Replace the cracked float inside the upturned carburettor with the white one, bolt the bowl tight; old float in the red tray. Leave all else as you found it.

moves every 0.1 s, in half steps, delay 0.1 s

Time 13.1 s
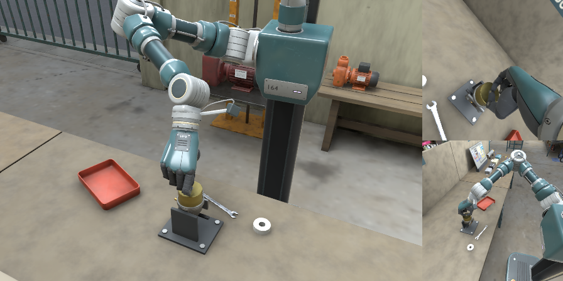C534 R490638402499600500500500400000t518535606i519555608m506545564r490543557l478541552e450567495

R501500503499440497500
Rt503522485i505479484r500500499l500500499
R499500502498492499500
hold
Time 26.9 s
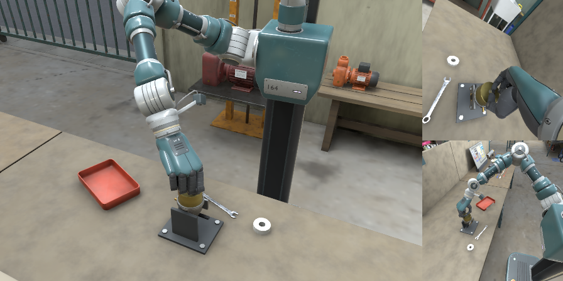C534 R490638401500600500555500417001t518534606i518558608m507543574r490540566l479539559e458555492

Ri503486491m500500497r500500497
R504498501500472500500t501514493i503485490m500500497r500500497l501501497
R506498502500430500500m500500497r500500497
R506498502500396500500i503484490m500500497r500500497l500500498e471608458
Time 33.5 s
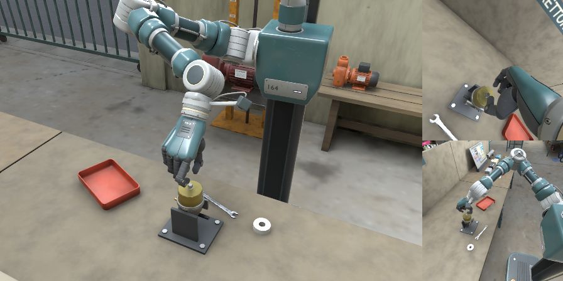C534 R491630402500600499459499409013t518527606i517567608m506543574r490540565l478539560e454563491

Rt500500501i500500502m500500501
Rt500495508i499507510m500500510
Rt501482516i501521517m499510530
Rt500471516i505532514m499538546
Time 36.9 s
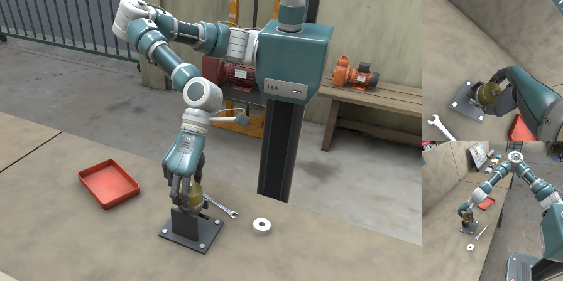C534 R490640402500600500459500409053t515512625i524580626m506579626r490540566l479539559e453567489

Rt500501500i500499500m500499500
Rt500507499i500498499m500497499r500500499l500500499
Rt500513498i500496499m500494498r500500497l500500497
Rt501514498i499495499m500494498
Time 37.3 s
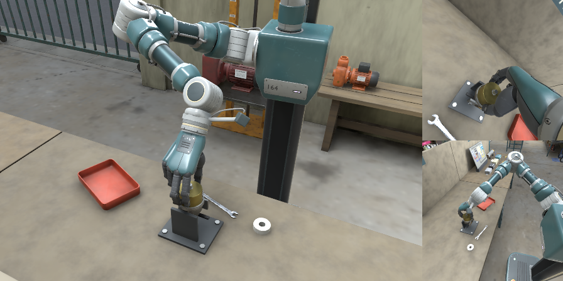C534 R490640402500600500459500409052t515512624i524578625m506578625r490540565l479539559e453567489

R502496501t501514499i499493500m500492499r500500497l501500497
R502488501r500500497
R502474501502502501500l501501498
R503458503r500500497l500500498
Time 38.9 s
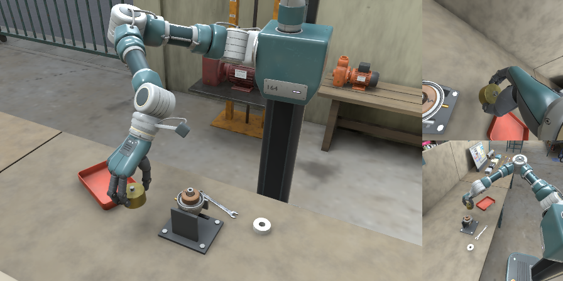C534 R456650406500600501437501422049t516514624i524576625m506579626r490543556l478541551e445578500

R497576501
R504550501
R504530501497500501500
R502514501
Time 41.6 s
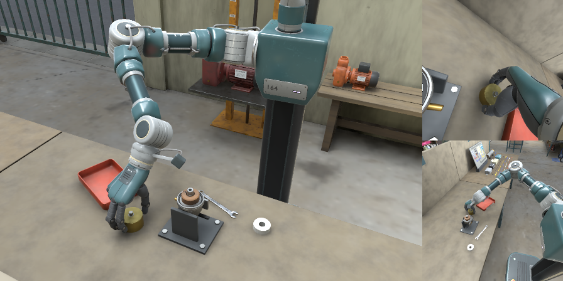C534 R454665406500600500437500423062t515507625i524584625m507585626r490542557l479540552e444584498

Rr500499506l500500502
R503482503r500499505l500500502
R503462503502500501500
R506428502l500500502
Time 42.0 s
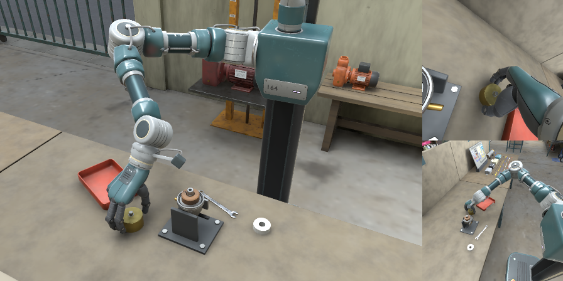C534 R454663406500600500436500423063t515507625i524586625m507585626r490541564l478539556e444583498

R513400500500498500500r500500501
R530386499500494500500l501500502
R549390497500490500500e511452505
R573408494500486500500
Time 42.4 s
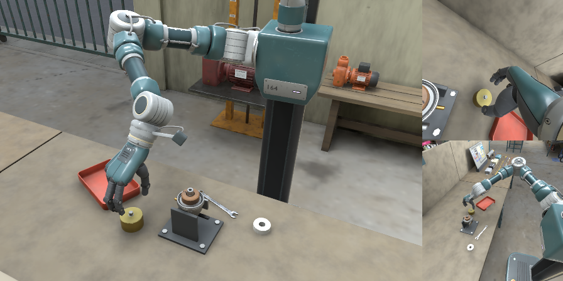C534 R458644406500600500438500421063t515507625i524586625m507586626r490540566l479539559e445575501

R595428492500482500500
R609452492502478501500
R616470490502476501500
R604494490500478500500e525482460
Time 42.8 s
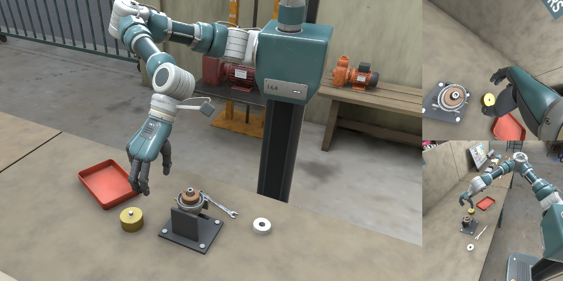C534 R476631404500600500449500414063t515507625i524586625m507586626r490540566l479539559e450568495

R584514493500482500500
R551530497500490500500
R523540499
R504544501
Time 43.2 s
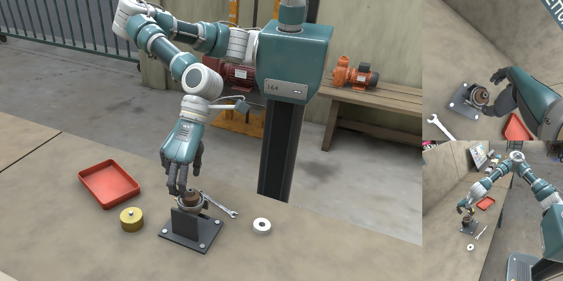C534 R491634402499600500458500409063t515507625i524586625m507586626r490540566l479539559e453568489

R501540503
R503526503
R504510501
hold
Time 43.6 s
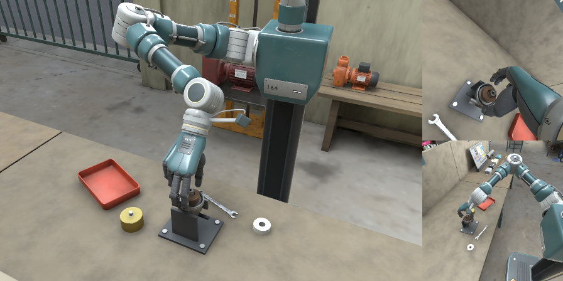C534 R491641402500600500458500409063t515507625i524586625m507586626r490540566l479539559e452571488

hold
Ri500498500m500498500
Rt500504500i500495500m500495500
Ri500495500m500495500
Ri500495500m500495500
Rt500504500i500495500m500494500
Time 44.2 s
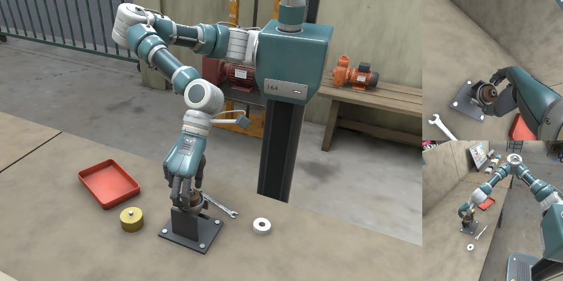C534 R491641402500600500458500409055t515511625i524581625m507581626r490540566l479539559e452571488

Rt500504500i500495500m500494500
Rt500504500i500495500m500494500
Rt500504500i500495500m500494500
Rt500504500i500495500m500494500
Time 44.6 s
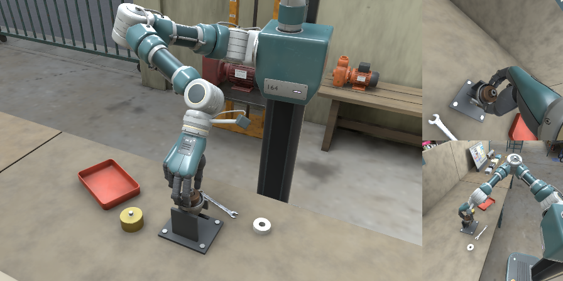C534 R491641402500600500458500409044t515515625i524575625m507573626r490540566l479539559e452571488

Rt500505500i500495500m500494500
Rt500505500i500495500m500499499
Rt500500499i500495500
Rt500505499i499499499m500496498
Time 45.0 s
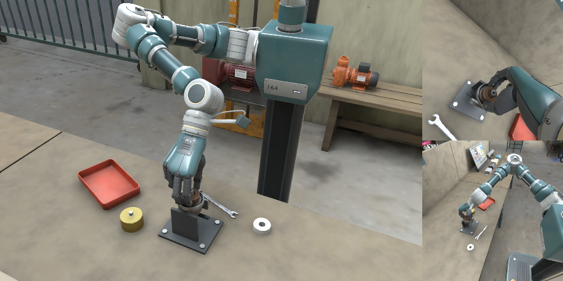C534 R491641402500600500458500409038t515518625i524570626m507571626r490540566l479539559e452571488

Rt501509499i499497499m500493499r500500498l500500499
Rr500500497l500500497
R502484501500498500500
R502468501r500500497l501500498
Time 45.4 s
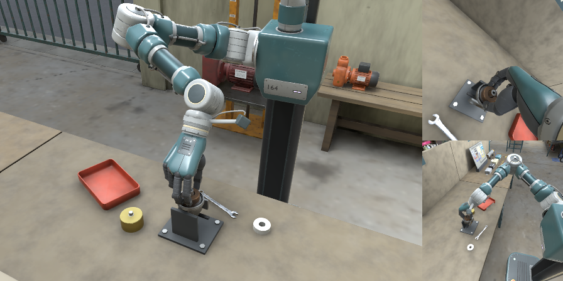C534 R491641402500600500458500409037t515518625i524570625m507570626r490540564l479539557e452570488

R501452503r500500497l501501498
R499446504500502500500
R478450516500506500500r500500497l500500498
R451462531500512500500e483490547
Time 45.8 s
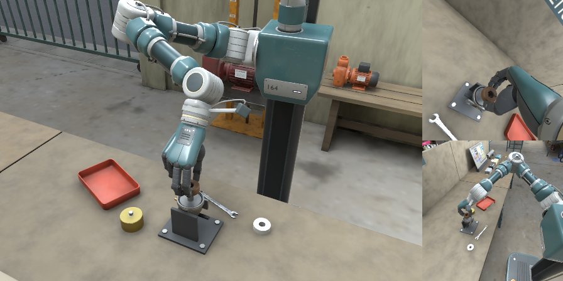C534 R490632402500600500458500409037t516518625i524570625m507570626r490540561l479540555e452567492

R423478545500518500500t499508498r500501498l500501498e472502564
R408492553500522500500e467512573
R401502557500524500500
R400508559500524500500t500508499r499501499
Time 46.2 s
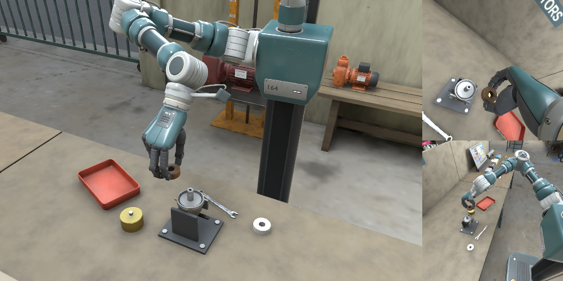C534 R474628411500600500447500415037t515518624i524570625m507570626r490541558l479541553e446569506

R402512559500524500500
R402514558501524503500
R402522558501524503500e482534570
R403530556499522502500e487536567
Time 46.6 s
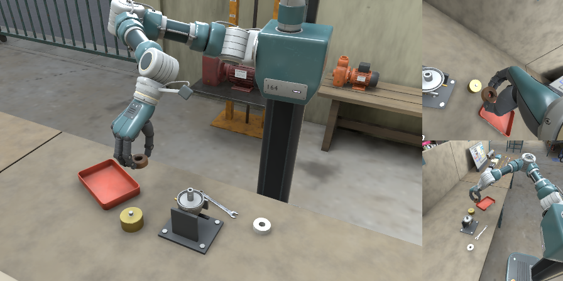C534 R454631423500600500434500425037t515518624i524569625m507570626r490542558l479541552e441576521

R407542555500522500500
R415554551500522500500
R429570541500518500500e492552539
R444584531499514502500e494544525
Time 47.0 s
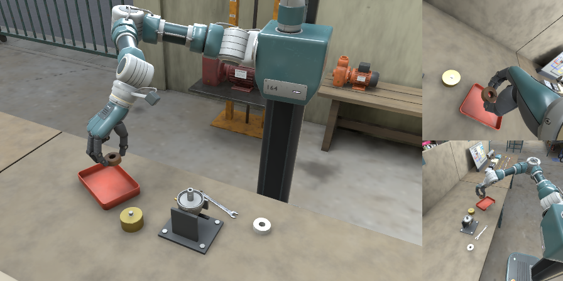C534 R436641434501600500423501436037t515518624i524569625m507570626r490542558l479541552e439585532

R466578521501508503500
R486560510
R499534504
hold
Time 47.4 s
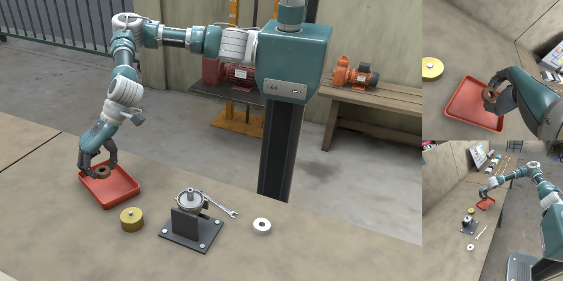C534 R429655438500600501420500440037t515518624i524569625m507570626r490542558l479541552e438589533

hold
hold
hold
R504516501t501509499m499494498r500501499
R504534499498502499500
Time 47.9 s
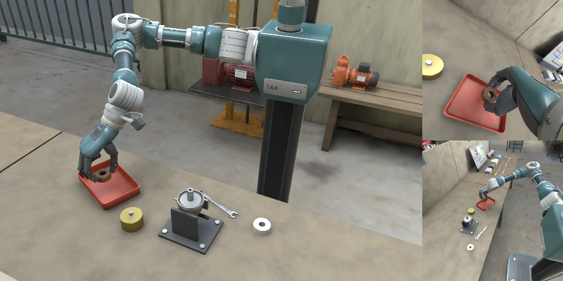C534 R429656438500600500420500440037t515518624i524569625m507570626r490542558l479541552e438589533

R502546501
R502542501
R502532501
R504518499e499514497
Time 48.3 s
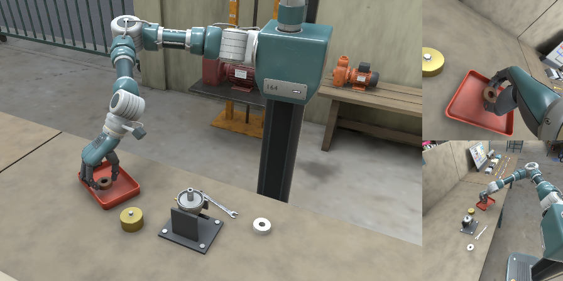C534 R429664438500600500420500440036t515518624i524569625m506569626r490542557l479541552e438591531

R504516501t500510499i500497499l500500499
Rt500511498i500496499r500501499
Rt500512498
hold
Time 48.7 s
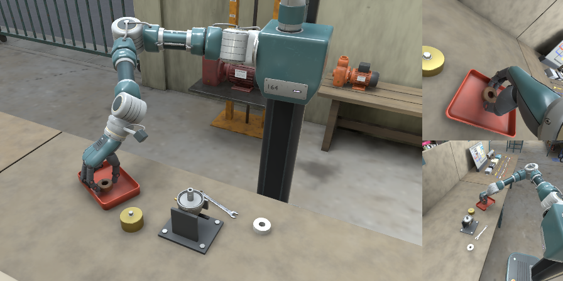C534 R429664438498600498419498441036t516518624i524569625m505568625r490543557l478541551e438592532

Rr500500499
R503508505
R506500508
R509496511
R512498514
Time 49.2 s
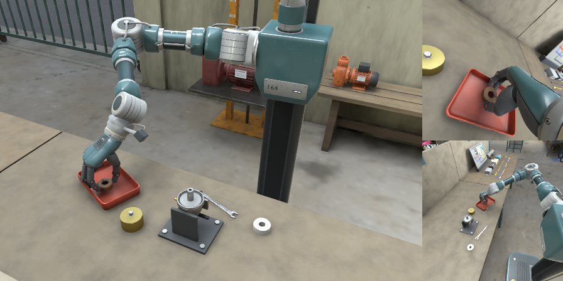C534 R430664439499600499420499440036t515518624i524569625m506569626r490543556l478541551e438592533

R512500514t500510499l500501500
R509504511t500508499i499498499m500495498
R506508506r500500501l500500501
R504510501m500495499
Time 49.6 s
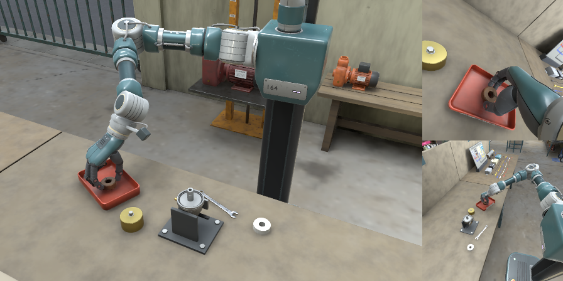C534 R431665441500600500420500441037t515518624i523569625m506569625r490543556l478542551e438593534

R504508501i500497500l501499501
hold
hold
hold
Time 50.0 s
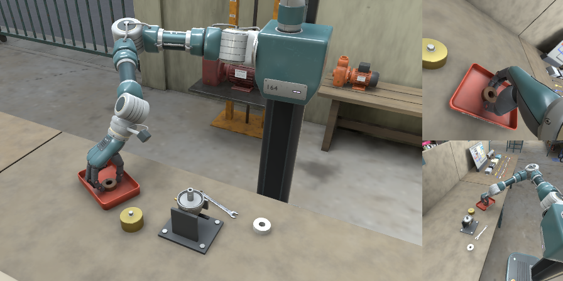C534 R431666441500600500420500440037t515517624i524570625m506570626r490543557l478541552e438593534

hold
R502500501t500504500i500499500m500498500
Rt499500500i499500500m500499500
Rt500499500i500501500m500501500
Rt500499500i500502500m500502500
Rt500498500i500503500m500503500
Rt500497500i500503500m500503500
Rt500494500i500508500m500509500r500499502l500499502
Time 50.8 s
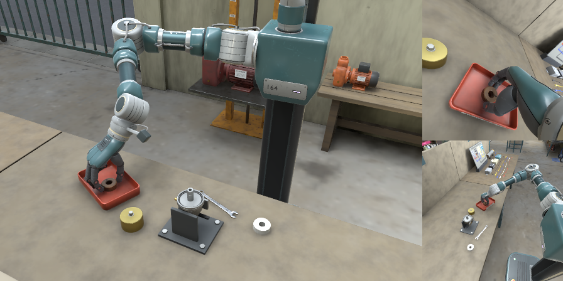C534 R431667441500600500420500440042t515515624i524572625m506572626r490543557l478541552e438593534

Rt500497500m500508499r500497504l500499504
Rt501500500l500499503
Rt500501500i500502500r500500502
R502486501t500501500r500500502l500500502
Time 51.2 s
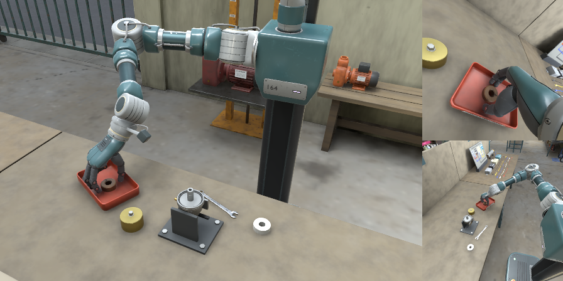C534 R431667441500600500420500440052t515512624i524579625m506580625r490540561l478540555e438593534

R502464501r500500502
R506432500r500500502
R513404498500498500500r500500502l501500502
R531392493r500500502
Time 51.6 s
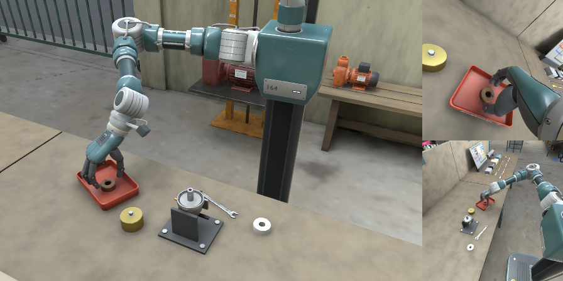C534 R432658440500600500420500440053t515513624i524580625m506581625r490541563l478540557e438591536

R553396485502496501500r500500502e502470482
R577412476502492501500r500500502l500499501e502460467
R594430468500490500500
R605448466500490500500
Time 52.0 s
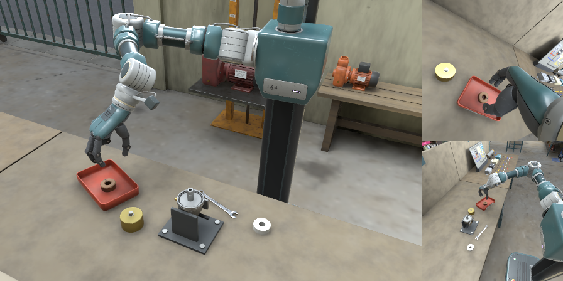C534 R443638436500600500422500437053t515513624i524580625m506581625r490540566l478539559e439584530

R612462464500490500500
R615472460500490500500
R615482460500490500500
R617488461500490500500e526460412
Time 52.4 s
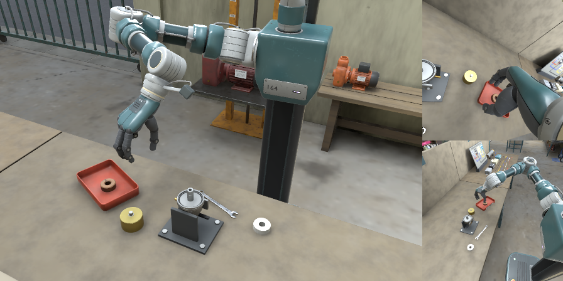C534 R465631428500600500427500432053t515513624i524580625m506581625r490540566l478539560e441577514

R617494461500490500500e532460410
R617498461500490500500e540466406
R617502461500490500500e547476404
R617506461501490498500e553480405
